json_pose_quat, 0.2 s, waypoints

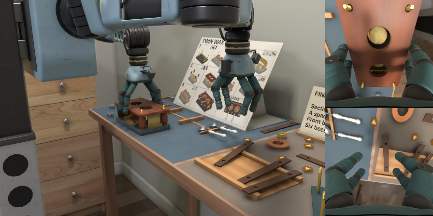R 402 -309 945, 0 0 -100, 17 -98 0, 60, tips 19 -38 131, 19 38 131, -19 37 131, -19 -37 131. L 303 29 890, 0 -1 -100, -100 0 0, 112, tips 19 65 131, 19 -65 131, -19 -66 131, -19 64 132. Base. Camera -186 -928 1179, 49 83 -27, 85 -52 -3
{"right": {"position": [0.402, -0.309, 0.945], "rotation": [0.001, 0.996, 0.087, 0.001], "gripper": 0.060, "thumb": [0.019, -0.038, 0.131], "index": [0.019, 0.038, 0.131], "middle": [-0.019, 0.037, 0.131], "ring": [-0.019, -0.037, 0.131]}, "left": {"position": [0.303, 0.029, 0.890], "rotation": [0.004, 0.708, -0.707, 0.004], "gripper": 0.112, "thumb": [0.019, 0.065, 0.131], "index": [0.019, -0.065, 0.131], "middle": [-0.019, -0.066, 0.131], "ring": [-0.019, 0.064, 0.132]}, "base": [0.000, 0.000, 0.000]}

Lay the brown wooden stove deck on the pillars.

{"right": {"rotation": [0.001, 0.996, 0.094, -0.001], "middle": [-0.019, 0.038, 0.131], "ring": [-0.019, -0.038, 0.131]}, "left": {"position": [0.303, 0.029, 0.897], "rotation": [0.002, 0.707, -0.707, -0.002], "thumb": [0.019, 0.066, 0.131], "index": [0.019, -0.066, 0.131], "ring": [-0.019, 0.065, 0.132]}}
